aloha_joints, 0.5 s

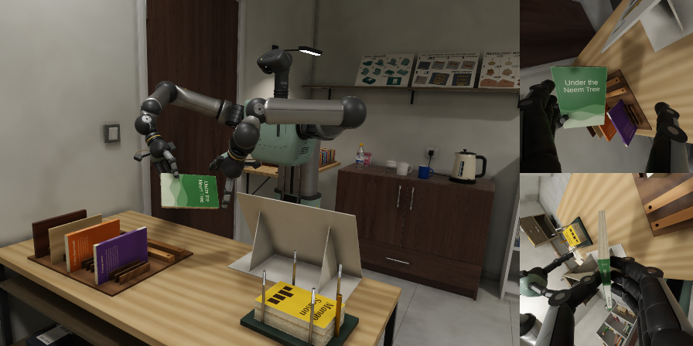R joints 115 38 -122 95 -29 40 -89, 582 -49 304, -5 69 -72, -26 -70 -66, 6, tips 0 -12 144, 23 11 146, 0 11 146, -23 11 146. L joints 107 48 -103 93 -63 43 27, 544 147 297, -15 -60 -78, 44 67 -60, 126, tips 0 81 142, 23 -79 144, 0 -79 144, -23 -79 144. Torso joints 771. Base. Camera 1349 1002 592, -74 -64 -21, -66 75 4
[1.862, 0.838, -1.803, 1.626, -1.106, 0.744, 0.466, 1.00, 0.000, 0.081, 0.142, 0.023, -0.079, 0.144, 0.000, -0.079, 0.144, -0.023, -0.079, 0.144, 2.011, 0.666, -2.121, 1.656, -0.502, 0.701, -1.555, 0.05, 0.000, -0.012, 0.144, 0.023, 0.011, 0.146, 0.000, 0.011, 0.146, -0.023, 0.011, 0.146, 0.771, 0.000, 0.000, 0.000]

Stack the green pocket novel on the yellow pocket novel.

[1.646, 0.812, -1.603, 1.786, -0.890, 0.548, 0.885, 1.00, 0.000, 0.081, 0.142, 0.023, -0.079, 0.144, 0.000, -0.079, 0.144, -0.023, -0.079, 0.144, 2.036, 0.612, -2.161, 1.621, -0.502, 0.792, -1.717, 0.00, 0.000, 0.013, 0.130, 0.023, -0.003, 0.140, 0.000, -0.002, 0.140, -0.023, -0.004, 0.140, 0.771, 0.000, 0.000, 0.000]
